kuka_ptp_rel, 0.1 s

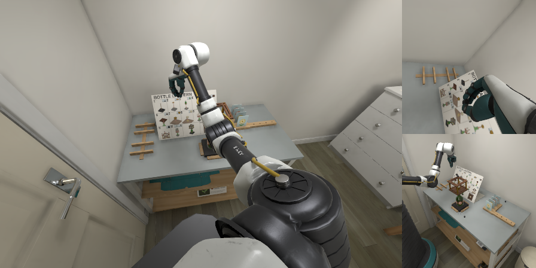R joints 53 27 83 35 -99 -14, 601 -386 1095, 0 0 -100, 97 26 0, 6, tips 16 35 124, 24 58 125, 7 55 125, -10 43 55, -22 42 50. Torso joints 374. Base. Head -41 46. Camera 64 -57 1476, 51 -46 -73, -66 -75 1

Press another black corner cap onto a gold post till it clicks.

PTP_REL {A1 0.03, A2 0.01, A3 -0.08, A4 0.02, A5 0.03, A6 -0.03}
GRIP(0.0)
SET_base({forward -7.4, left -9.4, turn_left 0.65})
